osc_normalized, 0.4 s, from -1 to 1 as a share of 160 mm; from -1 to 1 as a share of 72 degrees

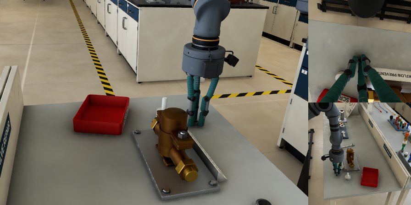R 502 -12 15, 0 0 -100, -76 65 0, 16. Camera 837 646 396, -28 -86 -42, -96 29 6

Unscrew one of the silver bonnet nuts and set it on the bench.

[0.001, 0.001, -0.006, 0.000, 0.000, 0.000, 0.83]
